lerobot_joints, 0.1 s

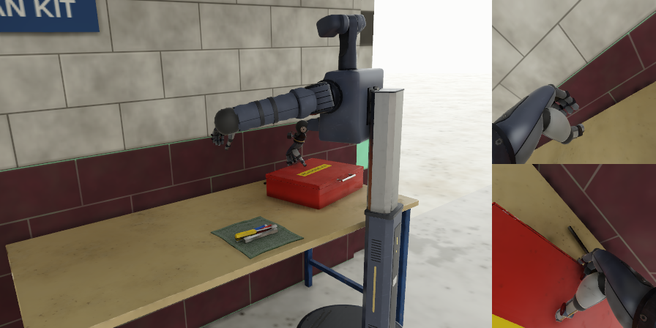R joints 27 57 -48 104 45 -71 47, 463 -317 121, -33 5 -94, 93 -13 -34, 69, tips 15 -12 123, 15 100 126, 6 44 74, -10 40 67, -22 39 60. L joints 75 54 -90 118 21 -51 72, 583 141 322, 37 -12 -92, -88 27 -39, 30, tips 15 -24 124, 21 -70 125, 4 -70 126, -13 -69 122, -27 -72 109. Torso joints 871. Base. Camera -571 1520 697, 58 -77 -25, -81 -59 -4
{"right_j1.pos": 27.4, "right_j2.pos": 57.2, "right_j3.pos": -47.5, "right_j4.pos": 103.8, "right_j5.pos": 45.4, "right_j6.pos": -71.1, "right_j7.pos": 47.3, "right_grip.pos": 72, "right_thumb_x.pos": 14.9, "right_thumb_y.pos": -12.2, "right_thumb_z.pos": 123.0, "right_index_x.pos": 15.1, "right_index_y.pos": 99.6, "right_index_z.pos": 125.7, "right_middle_x.pos": 5.9, "right_middle_y.pos": 43.8, "right_middle_z.pos": 74.3, "right_ring_x.pos": -10.0, "right_ring_y.pos": 39.9, "right_ring_z.pos": 66.6, "right_little_x.pos": -21.6, "right_little_y.pos": 38.9, "right_little_z.pos": 59.7, "left_j1.pos": 75.4, "left_j2.pos": 53.6, "left_j3.pos": -89.6, "left_j4.pos": 118.2, "left_j5.pos": 21.3, "left_j6.pos": -51.2, "left_j7.pos": 71.8, "left_grip.pos": 31, "left_thumb_x.pos": 14.9, "left_thumb_y.pos": -24.4, "left_thumb_z.pos": 124.4, "left_index_x.pos": 21.1, "left_index_y.pos": -69.5, "left_index_z.pos": 125.2, "left_middle_x.pos": 3.9, "left_middle_y.pos": -69.5, "left_middle_z.pos": 125.5, "left_ring_x.pos": -12.7, "left_ring_y.pos": -69.3, "left_ring_z.pos": 122.0, "left_little_x.pos": -27.4, "left_little_y.pos": -71.9, "left_little_z.pos": 109.1, "t1.pos": 870.6, "forward.pos": 0.0, "left.pos": 0.0, "turn_left.pos": 0.0}

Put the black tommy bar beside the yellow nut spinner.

{"right_j1.pos": 27.1, "right_j2.pos": 57.4, "right_j3.pos": -47.6, "right_j4.pos": 104.3, "right_j5.pos": 45.5, "right_j6.pos": -71.2, "right_j7.pos": 47.5, "right_grip.pos": 70, "right_thumb_x.pos": 15.2, "right_thumb_y.pos": -11.7, "right_thumb_z.pos": 123.2, "right_index_x.pos": 15.3, "right_index_y.pos": 97.0, "right_index_z.pos": 126.6, "right_middle_x.pos": 5.9, "right_middle_y.pos": 43.4, "right_middle_z.pos": 73.8, "right_ring_x.pos": -10.0, "right_ring_y.pos": 39.8, "right_ring_z.pos": 67.0, "right_little_x.pos": -21.4, "right_little_y.pos": 38.9, "right_little_z.pos": 59.5, "left_j1.pos": 75.4, "left_j2.pos": 53.7, "left_j3.pos": -89.5, "left_j4.pos": 118.5, "left_j5.pos": 21.2, "left_j6.pos": -51.3, "left_j7.pos": 71.9, "left_grip.pos": 32, "left_thumb_x.pos": 15.1, "left_thumb_y.pos": -23.8, "left_thumb_z.pos": 124.4, "left_index_x.pos": 21.0, "left_index_y.pos": -69.6, "left_index_z.pos": 125.2, "left_middle_x.pos": 3.9, "left_middle_y.pos": -69.8, "left_middle_z.pos": 125.5, "left_ring_x.pos": -12.7, "left_ring_y.pos": -69.4, "left_ring_z.pos": 122.0, "left_little_x.pos": -27.4, "left_little_y.pos": -72.0, "left_little_z.pos": 109.1, "t1.pos": 870.6, "forward.pos": -0.1, "left.pos": 0.0, "turn_left.pos": 0.0}
